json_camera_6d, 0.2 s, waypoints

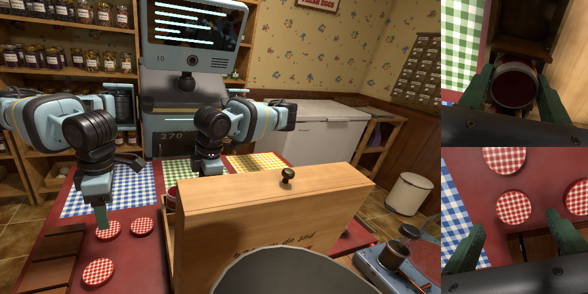R -273 152 505, -10 89 45, 33 46 -83, 76. L -45 125 607, -12 88 45, 33 47 -82, 52. Base. Camera 468, 11 -89 -45
{"right": {"position": [-0.273, 0.152, 0.505], "rotation": [0.938, -0.063, 0.342, 0.331, 0.457, -0.825], "gripper": 0.076}, "left": {"position": [-0.045, 0.125, 0.607], "rotation": [0.937, -0.051, 0.346, 0.329, 0.465, -0.822], "gripper": 0.052}, "base": [0.000, 0.000, 0.000]}

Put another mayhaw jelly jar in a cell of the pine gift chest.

{"right": {"position": [-0.273, 0.151, 0.504], "rotation": [0.938, -0.063, 0.342, 0.332, 0.457, -0.825], "gripper": 0.076}, "left": {"position": [-0.045, 0.126, 0.607], "rotation": [0.937, -0.051, 0.346, 0.329, 0.465, -0.822], "gripper": 0.040}, "base": [0.000, 0.000, 0.000]}
